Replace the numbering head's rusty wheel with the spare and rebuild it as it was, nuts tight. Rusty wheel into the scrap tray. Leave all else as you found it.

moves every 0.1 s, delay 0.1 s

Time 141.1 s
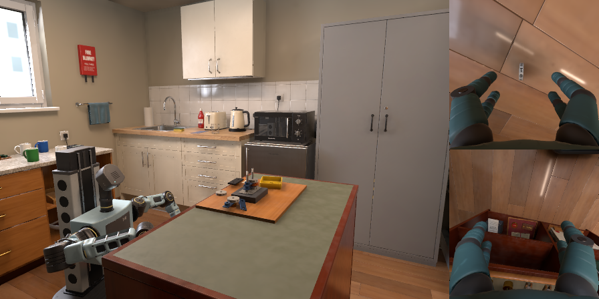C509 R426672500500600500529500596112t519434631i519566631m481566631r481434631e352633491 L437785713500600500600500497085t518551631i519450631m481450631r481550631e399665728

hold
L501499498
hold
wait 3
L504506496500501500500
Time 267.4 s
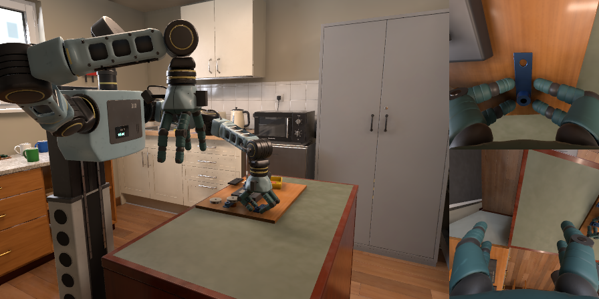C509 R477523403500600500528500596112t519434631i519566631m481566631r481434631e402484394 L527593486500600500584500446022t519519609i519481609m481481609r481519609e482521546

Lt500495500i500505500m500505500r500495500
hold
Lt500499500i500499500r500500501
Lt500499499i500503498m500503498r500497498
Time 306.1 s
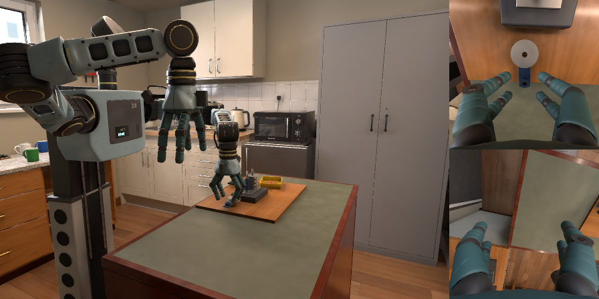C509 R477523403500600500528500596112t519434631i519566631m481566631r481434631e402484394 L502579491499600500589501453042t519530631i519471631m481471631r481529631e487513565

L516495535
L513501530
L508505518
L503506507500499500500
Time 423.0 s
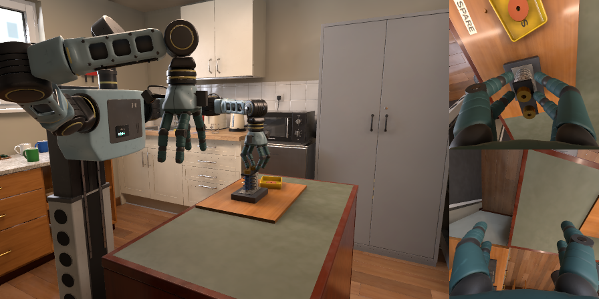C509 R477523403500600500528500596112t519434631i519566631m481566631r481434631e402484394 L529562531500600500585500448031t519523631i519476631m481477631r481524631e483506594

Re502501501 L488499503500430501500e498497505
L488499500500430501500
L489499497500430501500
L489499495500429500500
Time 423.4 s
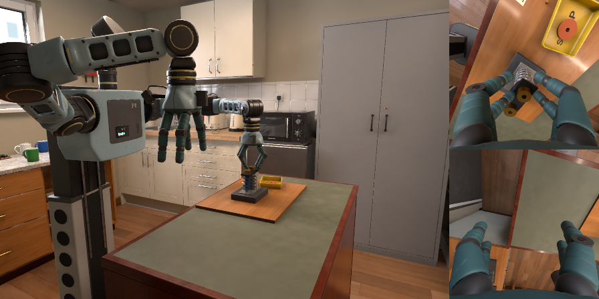C509 R477523403500600500528500596112t519434631i519566631m481566631r481434631e402484394 L526562532500600500599500516031t519523631i519476631m481477631r481524631e483505596

L490500493500429500500
L492501492500429500500
L494501493500442500500
L496501496500464500500
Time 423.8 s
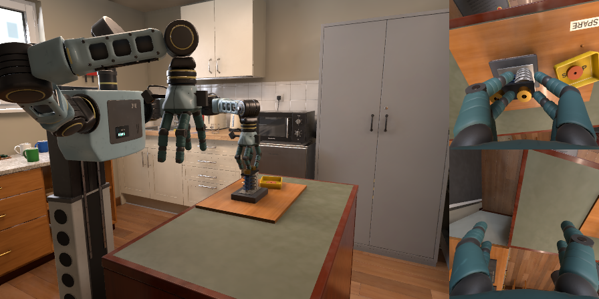C509 R477523403500600500528500596112t519434631i519566631m481566631r481434631e402484394 L522562529500600500546500589031t519523631i519476631m481477631r481524631e483505595

hold
hold
hold
hold
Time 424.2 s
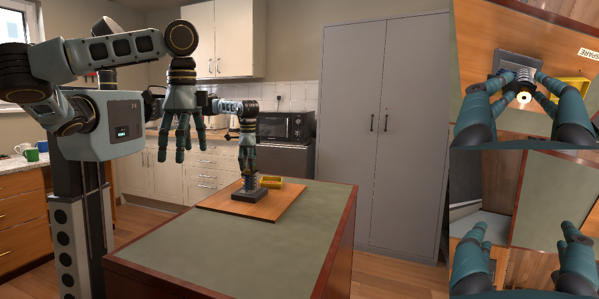C509 R477523403500600500528500596112t519434631i519566631m481566631r481434631e402484394 L522562528500600500526500597031t519523631i519476631m481477631r481524631e483505595

Lt500488500i500512500m500512500r500488500
L500499501500501500500
L500499501500502500500t500492500i500512500m500511500r500488500
L500499501500504500500t500496497i500507497m500509496r500491496
L500500502499512500500t500491494i500516491m500522489r500479489
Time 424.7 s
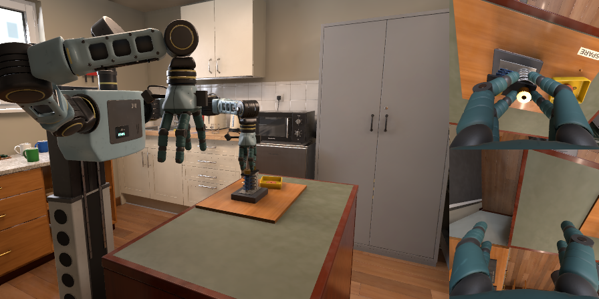C509 R477523403500600500528500596112t519434631i519566631m481566631r481434631e402484394 L522562528500600500527500596010t519513631i519486631m481482633r481518632e483505595

L501500504499522500500t500483490i500526483m500533480r500467480
L502499506500540500500t500483490i500525483m500535478r500465478e499499502
L504499508500555500500t500489494i500517489m500532481r500468482e499498502
L507499508500566500500t500496498i500507496m500523489r500477489e500499500
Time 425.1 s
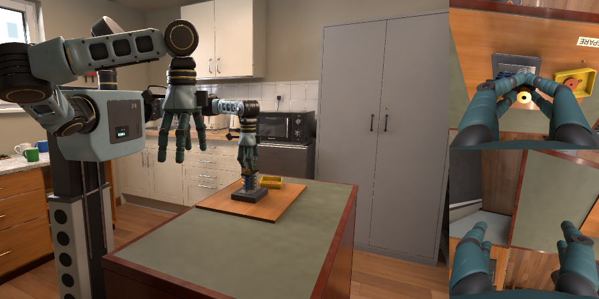C509 R477523403500600500528500596112t519434631i519566631m481566631r481434631e402484394 L522562529500600500548500588000t519507627i519496626m481484631r481517631e483505595

L509499507500570500500t500503501i500498500m500514494r500486494e500498499
L510499505500571500500t500509503i500488504m500504498r500496498
L510499503500571499500t500509503i500488504m500504498r500497499
L510499500500571499500t500503501i500496501m500510496r500491496
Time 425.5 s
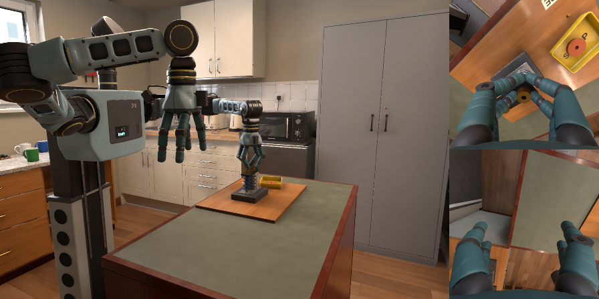C509 R477523403500600500528500596112t519434631i519566631m481566631r481434631e402484394 L525562532499600500596501528000t519510628i519494626m481482631r481517631e483505595

L510499498500572499500t500489495i500514492m500525488r500477489
L509499496500572500500t500479490i500529483m500536479r500465480
L508499494500572500500r500466479
L506499492499571500500t500491495i500515492m500532482r500469483
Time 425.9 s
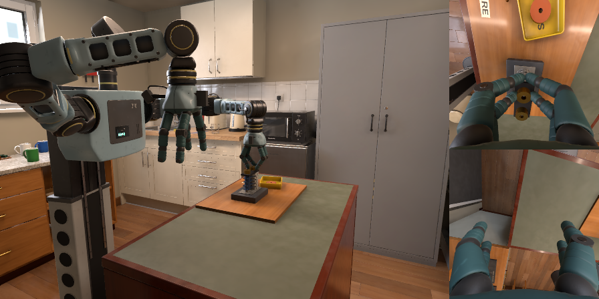C509 R477523403500600500528500596112t519434631i519566631m481566631r481434631e402484394 L529562531499600501579501439000t519507626i519496624m481483631r481516630e484506592

L504498491499571500500t500497498i500505497m500524488r500477489
L502498490499571500500t500503502i500496502m500515495r500487495
L500498489499572499500t500509504i500487505m500505499r500497499
L498499490499572499500t500509504i500487505m500504499r500497499
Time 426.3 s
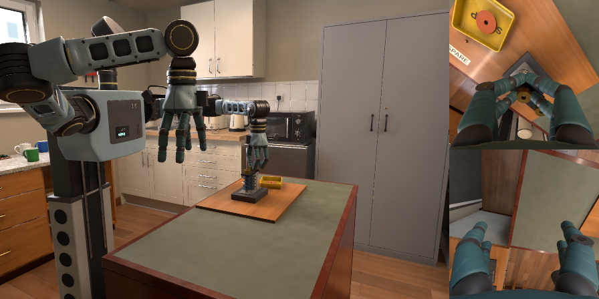C509 R477523403500600500528500596112t519434631i519566631m481566631r481434631e402484394 L531562528499600501519501402000t519508627i519496625m481483631r481517630e485506589

L495499490500572499500t500503501i500495502m500510496r500491497e502498492
L493499491500571500500t500489495i500515493m500524489r500476490e502498493
L492499492500567500500t500479489i500529483m500536479r500465480e501497495
L494499495500548500500r500465479
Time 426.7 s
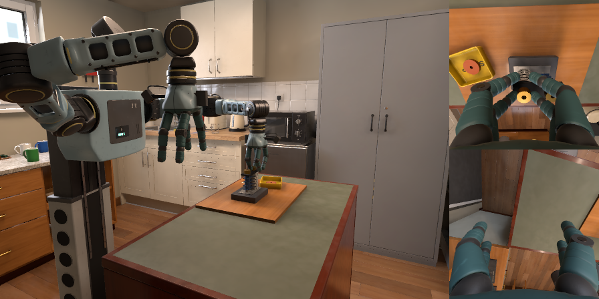C509 R477523403500600500528500596112t519434631i519566631m481566631r481434631e402484394 L530562524500600501439501420008t519513629i519489628m481483631r481517631e486506587

L496499498500526500500t500491495i500515491m500532482r500469482
Lt500497499i500505497m500523489r500477489
Lt500504501i500496501m500514494r500486494
Lt500510504i500487505m500504499r500496499
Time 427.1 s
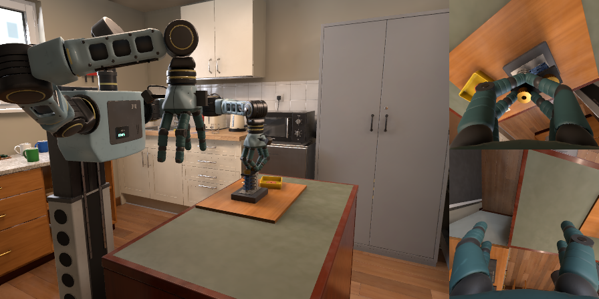C509 R477523403500600500528500596112t519434631i519566631m481566631r481434631e402484394 L529562523500600501412501453000t519507626i519496625m481484631r481517631e486505586

Lt500510504i500487505m500503499r500497499
Lt500502501i500497502m500511496r500489496
Lt500488494i500516492m500525488r500475488
Lt500479489i500529483m500535479r500465480
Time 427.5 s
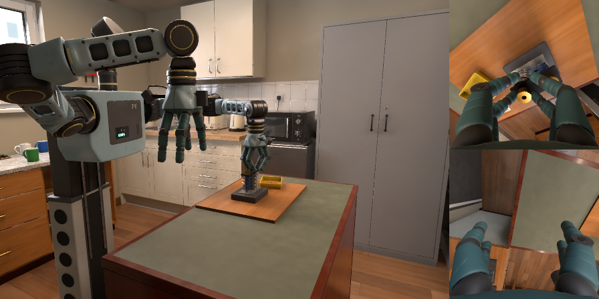C509 R477523403500600500528500596112t519434631i519566631m481566631r481434631e402484394 L529562523500600501412500453012t519515630i519487629m481483631r481518631e486505586

L499498501t500485492i500522487m500531483r500469483
L499498501500498500500t500502501i500501499m500516493r500484493
L500497502500490500500t500515505i500483506m500498500r500501500
L502497503500478500500t500519505i500478506m500493500r500506500
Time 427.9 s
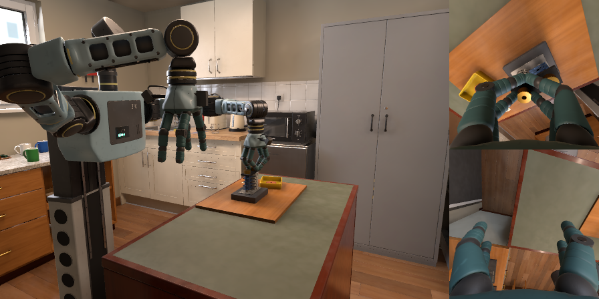C509 R477523403500600500528500596112t519434631i519566631m481566631r481434631e402484394 L529562523500600501413500451000t519508626i519496625m481483631r481517631e486505586

L504497505500462500500t500515504i500480506m500492501r500507501
L505498507500447500500m500493500r500506500
L504499509500436500500t500501500i500496501m500497500r500503500
L503500511500431500500r500501500
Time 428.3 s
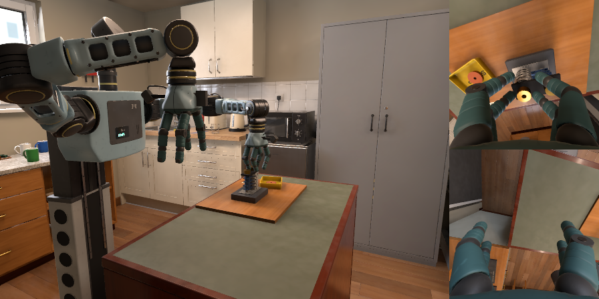C509 R477523403500600500528500596112t519434631i519566631m481566631r481434631e402484394 L530562524500600501436500424032t519525631i519476631m481477631r481523631e486505586

L501500512500430500500t500499500m500501500r500499500
L499500513500430499500
L496499512500430499500i500501500
L494499511500429500500t500499500
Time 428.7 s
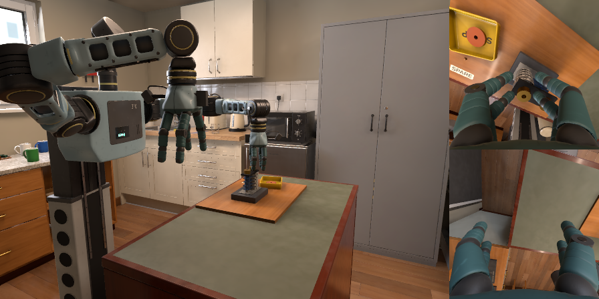C509 R477523403500600500528500596112t519434631i519566631m481566631r481434631e402484394 L531562528500600500521500402033t519524631i519475631m481476631r481523631e485506590

L492500510500429500500e497497509
L491500508500429501500
L490500506500430500500
L489499504500430500500
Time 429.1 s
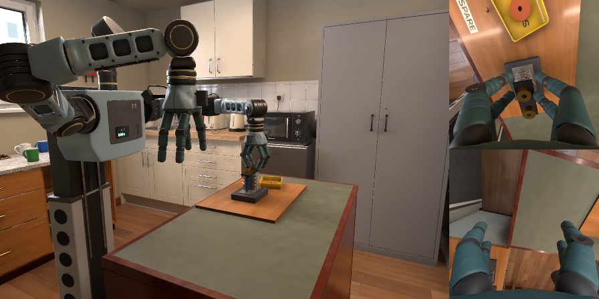C509 R477523403500600500528500596112t519434631i519566631m481566631r481434631e402484394 L529562531500600500586500450031t519523631i519476631m481476631r481523631e483505594

L488499502500430500500
L488499500500430501500
L488500497500429501500
L489500496500429501500e500497499
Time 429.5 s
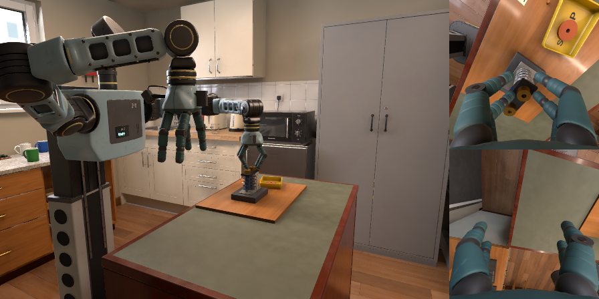C509 R477523403500600500528500596112t519434631i519566631m481566631r481434631e402484394 L526562532500600500598500519031t519523631i519476631m481476631r481523631e483505596

L491500493500429500500
L493501492500430500500
L494501493500444500500
L496501496500466500500
